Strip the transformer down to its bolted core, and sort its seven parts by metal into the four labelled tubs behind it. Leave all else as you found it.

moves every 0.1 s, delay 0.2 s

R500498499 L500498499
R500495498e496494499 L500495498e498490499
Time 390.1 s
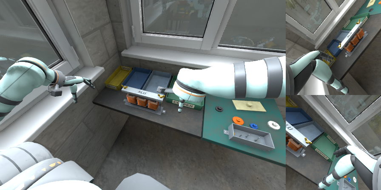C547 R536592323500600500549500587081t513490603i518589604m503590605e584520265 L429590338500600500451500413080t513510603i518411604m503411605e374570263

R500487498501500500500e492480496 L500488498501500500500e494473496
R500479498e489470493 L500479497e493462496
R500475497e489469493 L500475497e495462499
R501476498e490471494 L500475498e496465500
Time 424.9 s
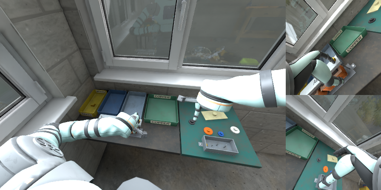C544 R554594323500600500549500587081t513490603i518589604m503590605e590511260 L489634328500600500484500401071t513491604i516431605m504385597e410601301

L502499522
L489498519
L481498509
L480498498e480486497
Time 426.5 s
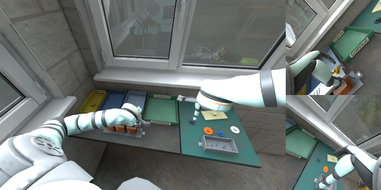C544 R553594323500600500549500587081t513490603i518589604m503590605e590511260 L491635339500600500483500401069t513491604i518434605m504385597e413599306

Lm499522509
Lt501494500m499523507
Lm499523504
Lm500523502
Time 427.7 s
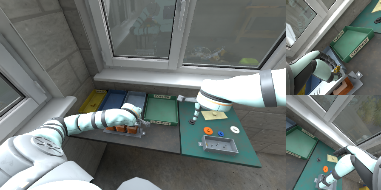C544 R553594323500600500549500587081t513490603i518589604m503590605e590511260 L491635339500600500483500401020t514477604i517445605m504444605e413599306

L499497496i500504500m500504500
Lt500496500i500504500m500504500
Lt500496500i500504500m500504500
Lt500496500i500504500m500504500
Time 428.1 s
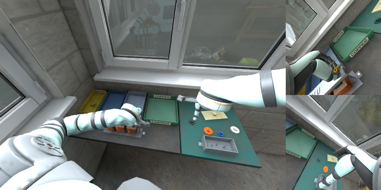C544 R553594323500600500549500587081t513490603i518589604m503590605e590511260 L491634339500600500483500401013t513474604i517448605m504448605e413599306

Lt500501500i501500500m500504500
Lt500501500i500499500m500505500
Lt500497499i500502499m500500499
Lt501491498i499506499m500500499
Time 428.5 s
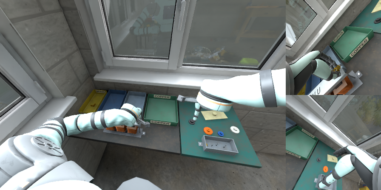C544 R553594323500600500549500587081t513490603i518589604m503590605e590511260 L491634339500600500483500401010t513473605i518450606m504451605e413599306

Lt501490497
L501497499t500492498i500505499m500501500
L500491499t500491498i500506498m500502500
L500483499500499500500m500503499
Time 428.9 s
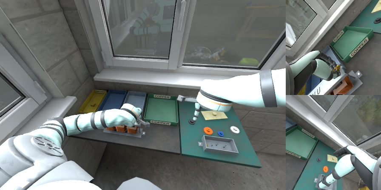C544 R553594323500600500549500587081t513490603i518589604m503590605e590511260 L491634339500600500483500401008t513471604i518451606m504451605e413599306

L498472500500495500500t501491497
L493465502500492500500m500504498
L478472510500491500500t501490497i499507498
L463483517501490500500t501489496i499508497
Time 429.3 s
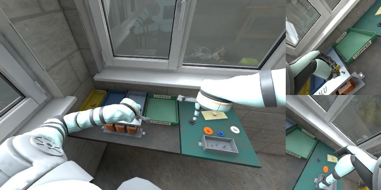C544 R553594323500600500549500587081t513490603i518589604m503590605e590511260 L490625339500600500488500401007t512471604i518451606m503451605e414598308

L455492520500489500500t501488496
L453498521500490501500
L454501522501490501500
L454501522501490501500
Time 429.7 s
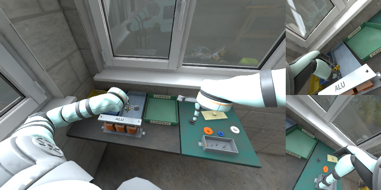C544 R553594323500600500549500587081t513490603i518589604m503590605e590511260 L473619347501600500504500400007t513471604i518451605m503451605e404590306

L454500521500491501500
L454500521500491500500
L454500521501490500500
L454500521501490501500
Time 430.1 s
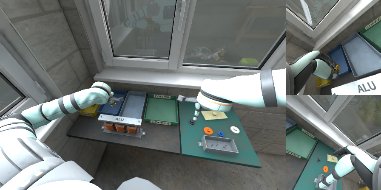C544 R553594323500600500549500587081t513490603i518589604m503590605e590511260 L452620357500600499518499402007t513471604i518451605m503451605e392581298

L454500522501490501500
L455500521501490500500
L454501521500491501500
L454502521500491501500
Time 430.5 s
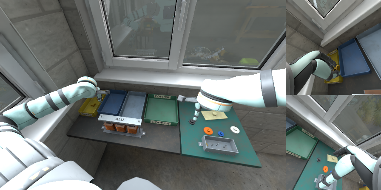C544 R553594323500600500549500587081t513490603i518589604m503590605e590511260 L432621368501600500533500405007t513471604i518451605m503451605e386576292

L455505521501491501500
L456510520501490501500
L460519518500488500500
L467529516500487500500
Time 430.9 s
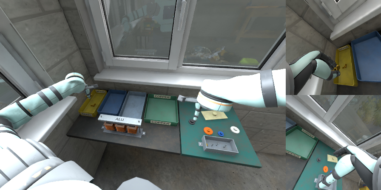C544 R554594323500600500549500587081t513490603i518589604m503590605e590511260 L411624378500600500545500411007t513471604i518451605m503451605e385575291

L479539510501487501500
L492547503501487501500
L500550500500489501500
L503549499500492501500
